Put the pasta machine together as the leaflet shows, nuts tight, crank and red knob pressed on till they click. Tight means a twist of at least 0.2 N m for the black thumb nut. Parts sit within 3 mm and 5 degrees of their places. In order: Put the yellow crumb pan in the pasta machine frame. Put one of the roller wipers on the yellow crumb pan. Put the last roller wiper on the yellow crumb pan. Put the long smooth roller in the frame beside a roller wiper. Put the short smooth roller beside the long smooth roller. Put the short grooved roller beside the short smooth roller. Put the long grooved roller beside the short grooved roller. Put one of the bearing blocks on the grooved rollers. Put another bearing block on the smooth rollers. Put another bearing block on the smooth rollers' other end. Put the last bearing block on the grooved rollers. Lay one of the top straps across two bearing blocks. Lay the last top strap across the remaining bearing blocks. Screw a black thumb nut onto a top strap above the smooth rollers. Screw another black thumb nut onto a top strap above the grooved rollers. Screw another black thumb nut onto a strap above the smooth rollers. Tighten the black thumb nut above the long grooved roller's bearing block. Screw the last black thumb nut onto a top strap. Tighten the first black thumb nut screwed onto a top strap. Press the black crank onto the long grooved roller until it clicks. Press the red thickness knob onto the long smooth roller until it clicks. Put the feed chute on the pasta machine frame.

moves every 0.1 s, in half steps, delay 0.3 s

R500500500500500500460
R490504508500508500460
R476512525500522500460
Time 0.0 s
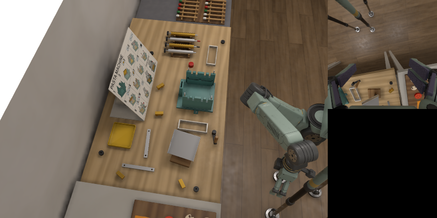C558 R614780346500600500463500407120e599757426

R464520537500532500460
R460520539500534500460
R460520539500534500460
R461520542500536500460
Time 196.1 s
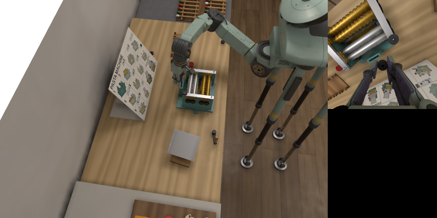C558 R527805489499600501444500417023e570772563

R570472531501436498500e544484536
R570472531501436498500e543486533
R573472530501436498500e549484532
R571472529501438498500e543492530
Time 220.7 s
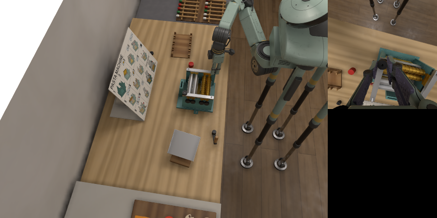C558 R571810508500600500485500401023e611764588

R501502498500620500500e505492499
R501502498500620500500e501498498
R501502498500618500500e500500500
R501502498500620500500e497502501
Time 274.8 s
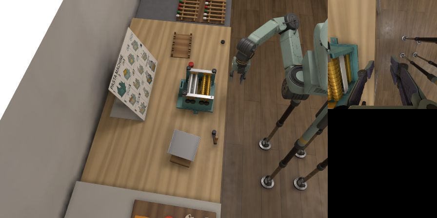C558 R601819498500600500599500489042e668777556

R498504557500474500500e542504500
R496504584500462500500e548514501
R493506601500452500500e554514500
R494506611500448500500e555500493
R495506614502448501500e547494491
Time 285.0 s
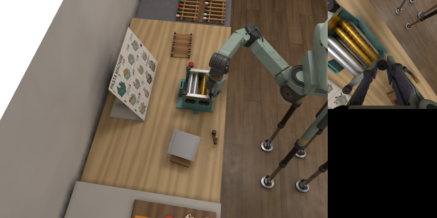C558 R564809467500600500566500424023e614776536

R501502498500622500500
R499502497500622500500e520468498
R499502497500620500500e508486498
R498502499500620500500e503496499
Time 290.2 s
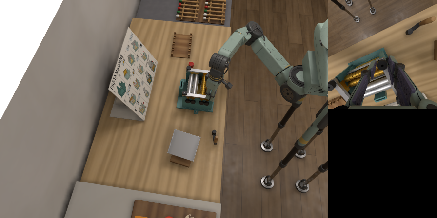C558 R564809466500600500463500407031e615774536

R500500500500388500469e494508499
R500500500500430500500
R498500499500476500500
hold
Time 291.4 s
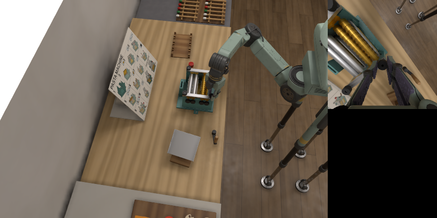C558 R564809467500600500563500423023e615775536

R500500500500620500500e516472496
R500500500500618500500e505490499
R500500500500620500500e503494499
R500500500500620500500e497504501
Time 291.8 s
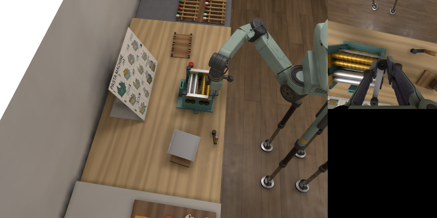C558 R564809467500600500481500402023e620766535

R500500500500620500500e497506501
R500500500500620500500e501498498
R500500500500620500500e500500500
R500500500500622500500e500500500
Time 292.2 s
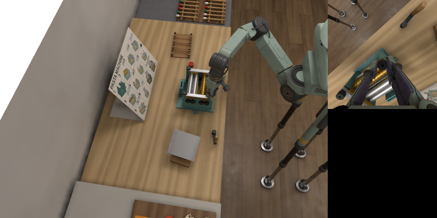C558 R564809466500600500412500453023e620766535

R500500500500622500500e500498500
R500500500500620500500e497506501
R500500500500620500500e501498498
R500500500500620500500e501496498
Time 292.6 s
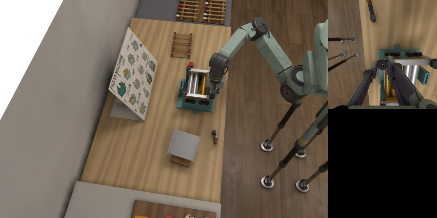C558 R564810466500600500408500539023e620765535

R502500501500620500500e497504501
R502500501500618500500e497504501
R500500500500620500500e500500500
R501500498500620500500e500500500
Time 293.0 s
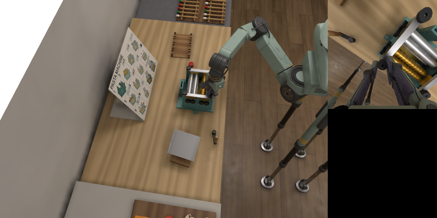C558 R564810466500600500473500596023e620766535

R501500498500620500500e503496499
R500500500500620500500e502500501
R500500500500622500500e496508502
R501500498500620500500e503496502
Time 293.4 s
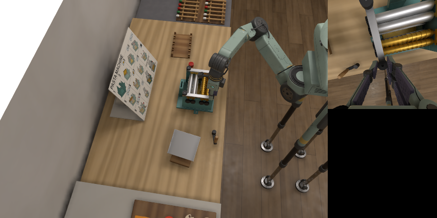C558 R564810466500600500558500582023e620765535

R501500498499620502500
R501500498499610502510e513482498
R501500498500570500508e499504502
R500500500500526500500
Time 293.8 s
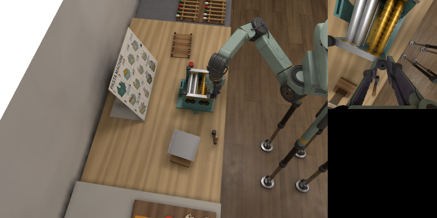C558 R564810467500600500600500505023e621763535

hold
R500500500499492502500
R500500500500450500500
R500500500500406500500
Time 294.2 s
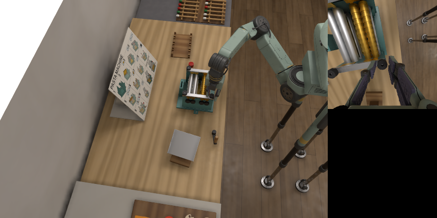C558 R564810466500600500593500463033e621763535

R498500499500384500500e470554508
R500502500500382500500
R501502498500380500500e488520500
R501500498500382500500e497504498
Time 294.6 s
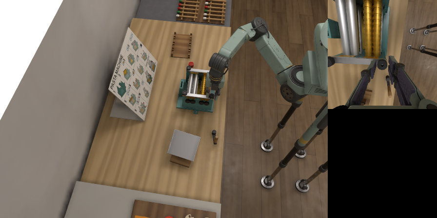C558 R564810466500600500600500510031e617771536

R500498500502378501500e498500499
R500500500500382500500e500498500
R500500500500378500500e498502499
R502500501500382500500e503500502
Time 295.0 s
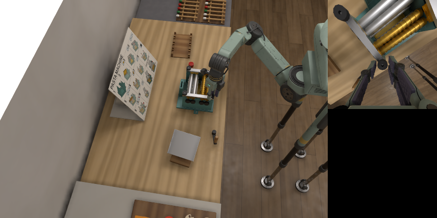C558 R564810466500600500556500583031e615774536

R500500500500380500500e498502499
R500500500500380500500e500498500
R500500500500380500500e500500500
R502500501500378500500e500502500
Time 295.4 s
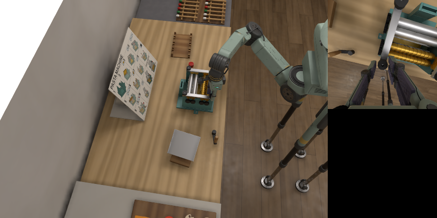C558 R564810466500600500470500595031e615774536

R502500501500378500500e502500501
R500500500500382500500e502498501
R500500500500380500500e503494499
R500500500500378500500e503494499
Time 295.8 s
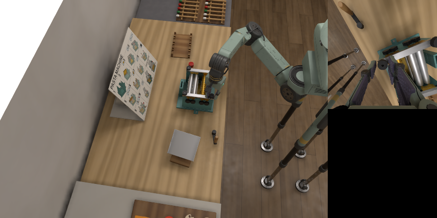C558 R564810466500600500407500536031e615774536

R500500500500380500500e497506501
R500500500500380500500e500500500
R499502502500382500500e500502500
R499500502500380500500e500500500
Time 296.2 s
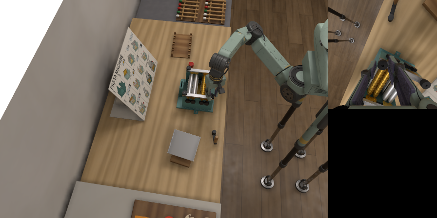C558 R564810466500600500414500449031e615774536

R500500500500378500500e500500500
R500500500500380500500e498500499
R500500500500382500500
R498500499500386500469e494508499
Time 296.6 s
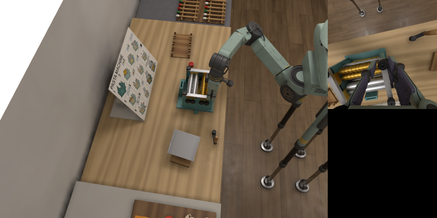C558 R564810467500600500485500401031e615774536

R498500499500428500500
Re505488499
R500500500500496500500
hold
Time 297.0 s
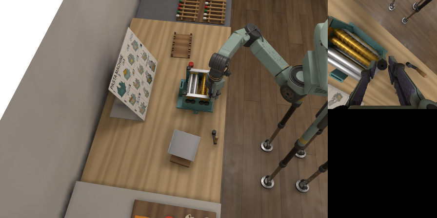C558 R564810466500600500563500422027e614776536

hold
hold
hold
R501500498500550500500
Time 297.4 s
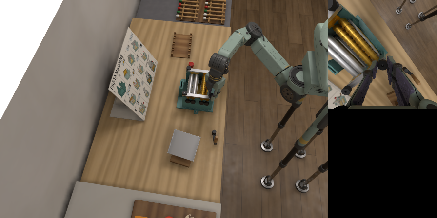C558 R564810467500600500566500425024e615775536

R501500498500600500500
R500500500500616500500
R500500500500618500500e521464496
R500500500500620500500e514474497
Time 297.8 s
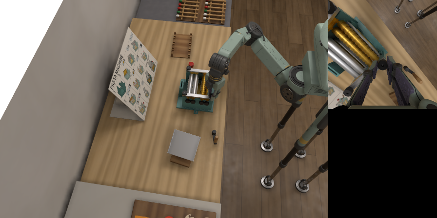C558 R564810467500600500545500411023e617771536

R500500500500620500500e503494499
R500500500500622500500e500502500
R500500500500622500500e501498498
R500500500500620500500e500498500
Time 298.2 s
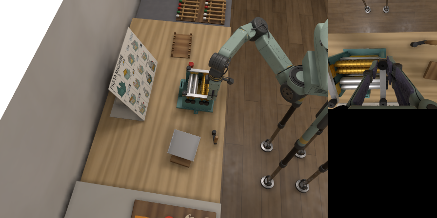C558 R564810467500600500461500408023e620766536

R500500500500622500500e500498500
R500500500500622500500e498498496
R500500500500618500500e496506500
R500500500500620500500e501498498
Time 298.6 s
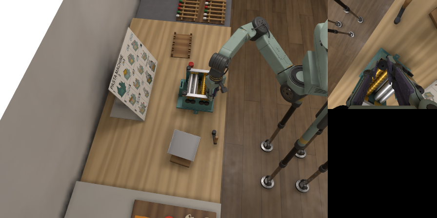C558 R564810466500600500403500474023e620765536

R500500500500620500500e501496498
R500500500500620500500e497504501
R500500500500620500500e497504501
R500500500500620500500e500500500
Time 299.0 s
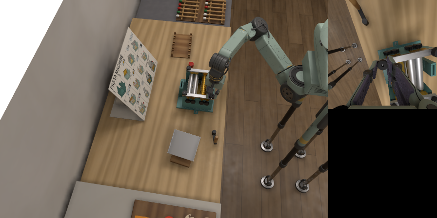C558 R564810466500600500419500559023e620765535

R500500500500620500500e500500500
R502500501500620500500e501496498
R502500501500620500500e500500500
R502500501500622500500e496508502
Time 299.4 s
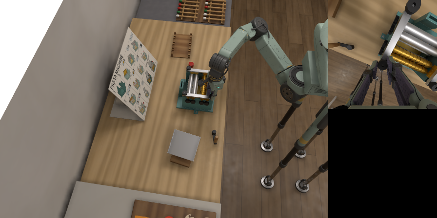C558 R564810466500600500495500600023e620766535

R502500501500618500500e502498501
R502500501500618500500e502498501
R502500501500620500500e510486499
R502500501499620502500e510488499
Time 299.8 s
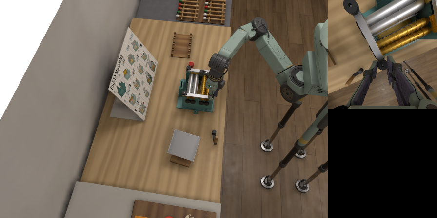C558 R564810466500600500575500566023e620766535

R500500500499612502510e511486497
R500500500500572500508
R500500500500526500500
hold
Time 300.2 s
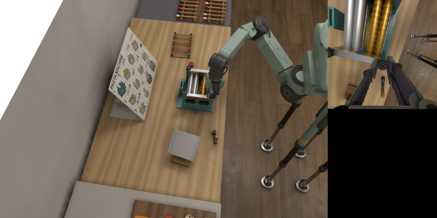C558 R564810467500600500599500484023e621763535

R500500500499492502500
R501500498500450500500
R501500498500404500500e473546510
R498500499500384500500
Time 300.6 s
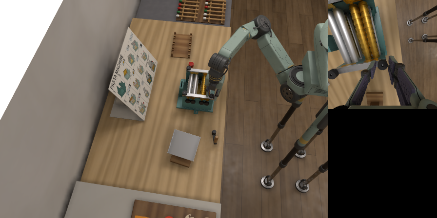C558 R564810467500600500593500464031e622762535

R500500500500380500500
R500500500500380500500e480536502
R500502500500378500500e488520500
R500500500502380501500e498502499
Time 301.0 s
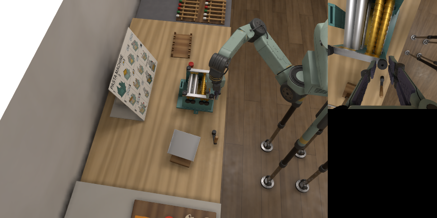C558 R564810466500600500595500530031e616772536

R503500499502380501500e501496498
R503500499500380500500e503494499
R500500500500380500500e503494499
R500500500500382500500e498502499
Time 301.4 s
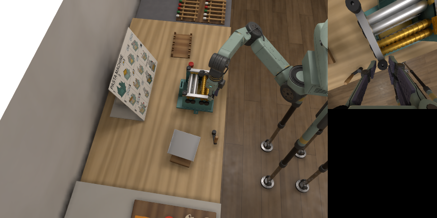C558 R564810466499600500535500594031e615774536

R500500500500380500500e501496498
R500500500500378500500e497506501
R502500501500380500500e500500500
R502500501500380500500e502498501
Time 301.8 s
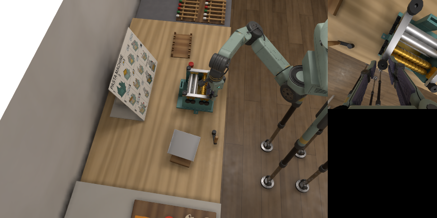C558 R564810466500600500449500586031e616774536

R499500502500382500500e500502500
R499500502500380500500e502500501
R500500500500380500500e497506501
R500500500502378501500e500498500
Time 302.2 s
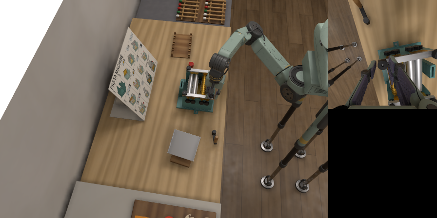C558 R564810466500600500401500514031e615774537

R500500500502378501500e500500500
R500500500500378500500e500500500
R500500500500378500500e500500500
R499500502500380500500e498502499
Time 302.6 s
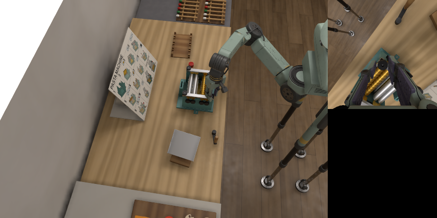C558 R564810466500600500426500432031e615774537

R499500502500380500500e501496498
R498500499500380500500e494508499
R500500500502388501469
R500500500500428500500
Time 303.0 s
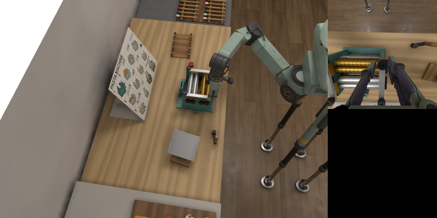C558 R564810467500600500508500400031e615774537

hold
R500500500
hold
hold
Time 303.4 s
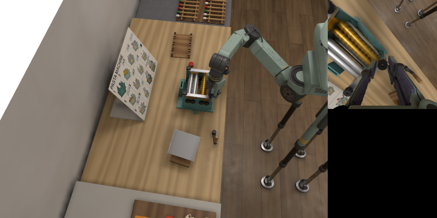C558 R564810467500600500566500425025e613779537

hold
hold
hold
hold
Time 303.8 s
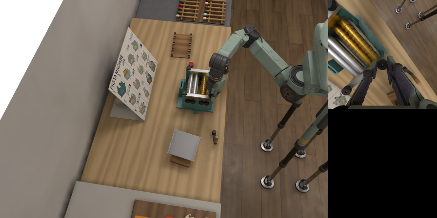C558 R564810467500600500566500425024e613779537

R500500500500548500500
R500500500500598500500e523456500
R500500500500620500500
R500500500500622500500
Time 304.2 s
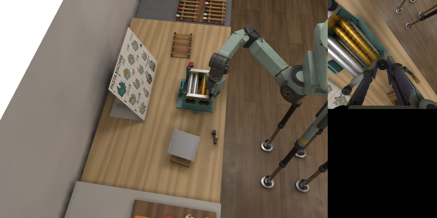C558 R564810467500600500556500417023e614777537

R500500500500618500500
R500500500500622500500e515474495
R500500500500622500500e501498498
R500500500500620500500e501496498
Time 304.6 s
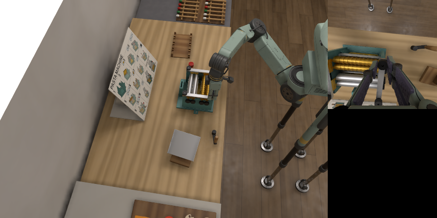C558 R564810467500600500471500404023e620766536

R500500500500620500500e500498500
R500500500500620500500e497504501
R500500500500618500500e498502499
R500500500500622500500e498502499
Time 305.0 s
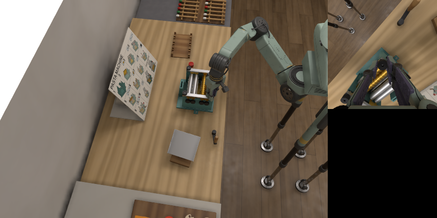C558 R564810466500600500407500464023e620765536

R500500500500622500500e500500500
R500500500500618500500e503494499
R500500500500622500500e499502502
R500500500500620500500e496508502
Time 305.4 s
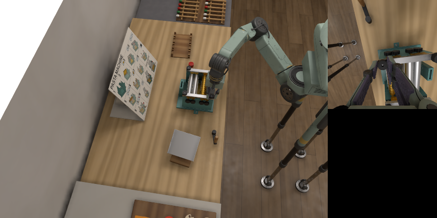C558 R564810466500600500413500549023e620766535

R500500500500620500500e502498501
R500500500500620500500e502500501
R502500501500622500500e501504503
R502500501500620500500e502498501
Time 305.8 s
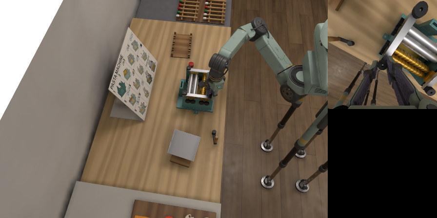C558 R564810466500600500484500599023e620766535

R502500501500618500500e502500501
R502500501500620500500e502500501
R502500501500620500500e502500501
R502500501499622502500e507490500
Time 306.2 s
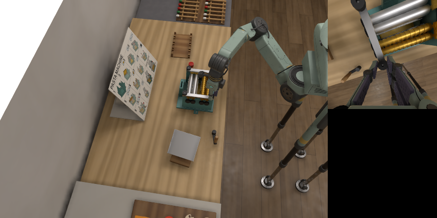C558 R564810466500600500567500574023e620766535

R502500501499618502500e507490500
R500500500500612500510
R500500500500572500508
R500500500500526500500
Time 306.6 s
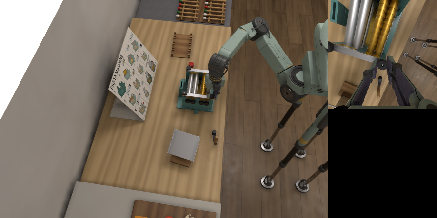C558 R564810467500600500600500495023e621764535

hold
R500500500500492500500e495512504
R500500500500450500500
R501500498500406500500
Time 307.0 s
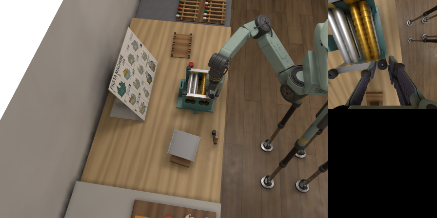C558 R564810467500600500593500463032e622761534

R500500500500384500500
R500500500500380500500
R500502500500378500500
R501502498500380500500e487524502
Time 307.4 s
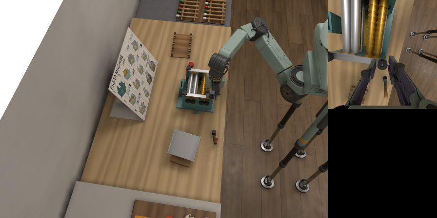C558 R564810466500600500598500520032e618769536

R501500498500378500500e500500500
R500498500500382500500e500498500
R500500500500378500500e503496499
R500502500500380500500e500500500
